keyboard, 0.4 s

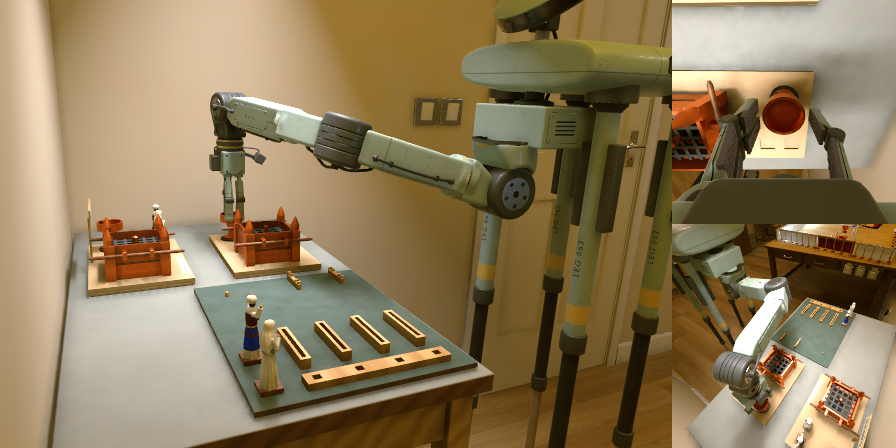R -246 294 1242, 0 100 0, -40 0 92, 64. Base. Camera 383, 1 25 97, 100 -3 0

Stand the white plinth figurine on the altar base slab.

> d10 r52 s44 q6 x18
